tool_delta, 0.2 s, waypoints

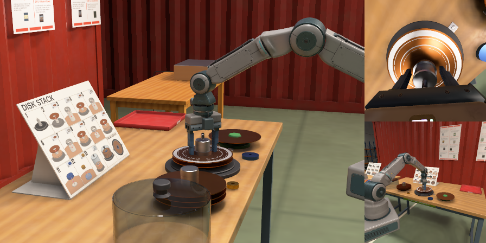R 67 484 1559, 0 100 0, 91 0 40, 74. Base. Camera 547, 0 24 97, 100 0 0

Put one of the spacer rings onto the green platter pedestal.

R500500499500500500460 B500500500
